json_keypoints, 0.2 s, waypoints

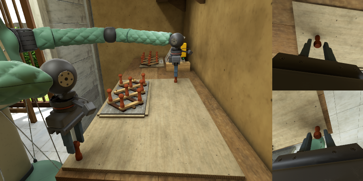R 682 -248 73, 0 0 -100, 0 -100 0, 38. L 958 471 74, 0 0 -100, 0 -100 0, 38. Camera 969 -577 387, -24 89 -37, 97 24 -7
{"right": {"points": [682.1, -247.7, 193.2, 682.2, -219.3, 73.1, 682.2, -276.9, 73.3]}, "left": {"points": [958.5, 471.1, 193.8, 958.3, 442.2, 73.8, 958.3, 499.8, 73.8]}}

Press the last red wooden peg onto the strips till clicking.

{"right": {"points": [681.6, -246.8, 187.1, 681.9, -218.4, 67.0, 681.9, -276.0, 67.2]}, "left": {"points": [958.4, 471.1, 187.7, 958.3, 442.3, 67.7, 958.2, 499.9, 67.7]}}
